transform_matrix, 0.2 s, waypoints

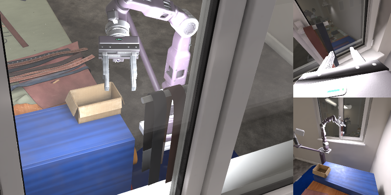R 403 220 1444, 30 88 -38, 95 -33 0, 59. Camera 796 1094 2198, -37 -68 -64, -90 42 8
matrix: 0.125 0.945 0.302 0.403 0.355 -0.327 0.876 0.220 0.927 -0.002 -0.376 1.444; gripper: 0.059

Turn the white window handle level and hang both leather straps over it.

done
